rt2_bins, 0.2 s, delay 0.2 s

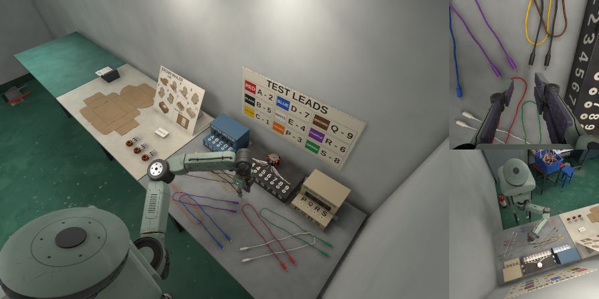R 718 -24 102, -1 -1 -100, 100 4 -1, 36. Base. Camera 262 -396 1122, 44 46 -77, 69 -73 -4

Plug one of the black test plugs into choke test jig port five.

0 130 130 120 128 128 124 178 128 128 128
